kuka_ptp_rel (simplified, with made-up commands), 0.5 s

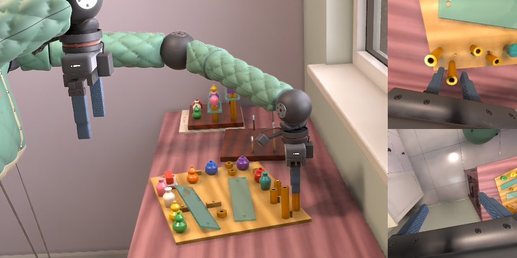R joints 145 87 -121 123 -74 108 -142, 524 -526 1180, 0 0 -100, 0 100 0, 110. L joints 85 11 -97 67 89 -80 53, 917 -82 841, 0 0 -100, 6 100 0, 37. Torso joints 638. Base. Camera 755 -1461 1463, -6 95 -31, 100 4 -7

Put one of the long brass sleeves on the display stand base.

L: PTP_REL {A1 0.29, A2 0.13, A3 0.21, A4 0.27, A5 0.12, A6 -0.38, A7 0.10}
L: GRIP(13.7)
